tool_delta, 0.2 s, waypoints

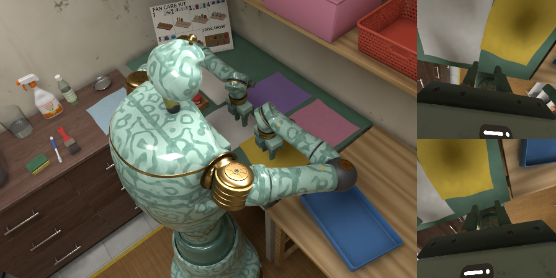R 73 1048 720, 1 100 0, 48 -1 -88, 36. L -19 1048 888, 1 100 -1, 59 -1 -81, 36. Base. Camera 1237, -11 79 61, 99 14 0

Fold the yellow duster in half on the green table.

R501500518 L501500519500500500500 B500500500
